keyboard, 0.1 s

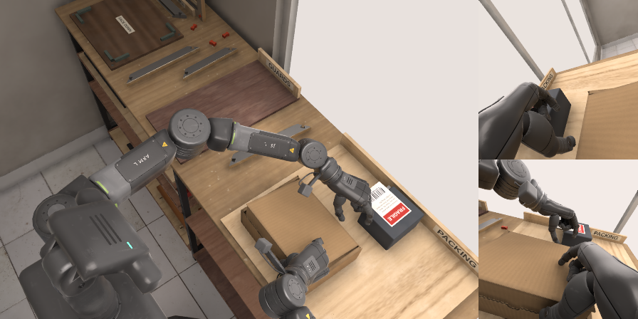R 147 1042 426, -10 88 47, 87 -16 47, 56, tips 14 -4 124, 15 90 125, 6 44 69, -10 41 61, -22 39 55. L 301 1068 529, 22 94 -28, -88 31 36, 33, tips 19 -13 125, 15 -77 126, 6 -43 74, -10 -40 66, -21 -39 59. Base. Camera 1158, 0 83 55, 100 0 0

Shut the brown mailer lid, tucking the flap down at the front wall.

R> a4 f4 s4 k1 e1 j3 L> x2 thumb -2 -1 0
